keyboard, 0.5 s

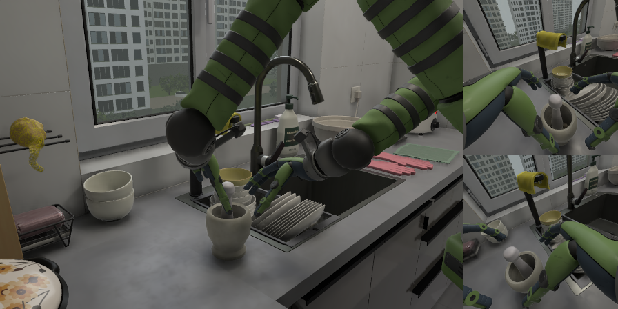R 52 342 782, -72 69 -5, -6 0 100, 118, tips 15 -26 141, 23 110 144, 6 110 144. L -37 310 751, 27 89 35, 43 21 -88, 118, tips 15 27 141, 24 -110 144, 7 -110 144. Camera 474, 0 29 96, 100 0 0

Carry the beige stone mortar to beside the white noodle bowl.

R> d86 r34 w48 i1 l4 L> a5 f29 s4 i2 q6 l17
